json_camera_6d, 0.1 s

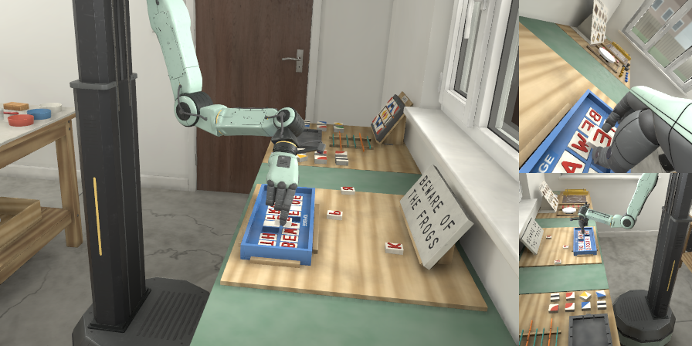R 63 113 1289, -11 97 22, -11 21 -97, 16, tips 19 31 149, 20 79 150, 9 54 76, -13 51 68. Base. Camera 614, 3 -94 -33
{"arm": {"position": [0.063, 0.113, 1.289], "rotation": [0.988, 0.129, -0.084, -0.111, 0.211, -0.971], "gripper": 0.016, "thumb": [0.019, 0.031, 0.149], "index": [0.020, 0.079, 0.150], "middle": [0.009, 0.054, 0.076], "ring": [-0.013, 0.051, 0.068]}, "base": [0.000, 0.000, 0.000]}

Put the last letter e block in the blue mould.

{"arm": {"position": [0.033, 0.122, 1.304], "rotation": [0.987, 0.139, -0.082, -0.110, 0.212, -0.971], "gripper": 0.001, "thumb": [0.020, 0.041, 0.147], "index": [0.021, 0.070, 0.148], "middle": [0.009, 0.054, 0.076], "ring": [-0.013, 0.052, 0.068]}, "base": [0.000, 0.000, 0.000]}
